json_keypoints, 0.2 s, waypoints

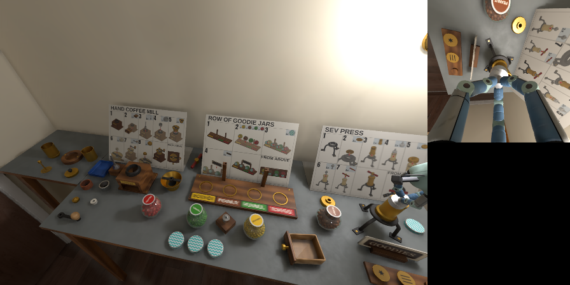R 471 -281 237, 20 -11 -97, 91 -35 23, 8, tips 0 -12 146, 10 5 146, -12 6 146. Base. Camera 55 226 707, 76 15 -64, 19 -98 0
{"arm": {"points": [446.7, -267.4, 354.2, 458.4, -275.9, 234.2, 484.1, -285.8, 240.7], "thumb": [0.0, -11.8, 146.1], "index": [9.7, 5.5, 146.1], "middle": [-12.0, 6.3, 146.3]}, "base": [0.0, 0.0, 0.000]}

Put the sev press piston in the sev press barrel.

{"arm": {"points": [493.0, -303.9, 362.0, 488.2, -304.4, 241.7, 507.6, -309.3, 242.6], "thumb": [0.0, 0.1, 140.1], "index": [-5.9, -2.4, 136.3], "middle": [4.1, -3.4, 136.4]}, "base": [-0.2, -0.1, 0.000]}
